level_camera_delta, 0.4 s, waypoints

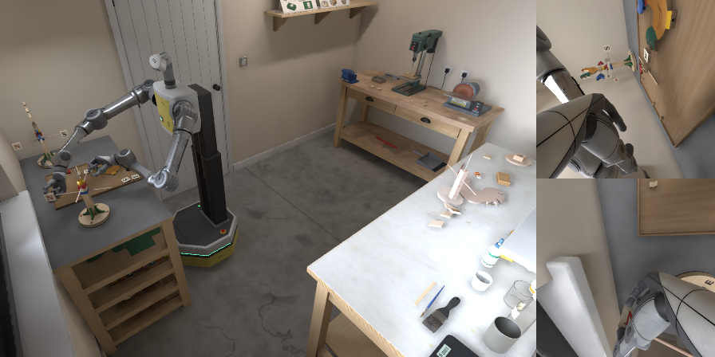R -1130 1046 1256, -2 3 -100, 0 100 3, 24, tips 15 23 122, 17 77 124, 7 48 68, -11 46 60. L -1018 1061 1491, -64 37 -67, 75 13 -65, 13, tips 16 -31 122, 18 -71 124, 7 -47 80, -11 -44 71. Base. Camera 2081, 0 59 81, 100 0 0

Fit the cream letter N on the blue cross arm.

R507500502500500500485t501512497i502488497m500500501r500500500 L500500500t500500500i500500500m500500500r500500500 B500500500
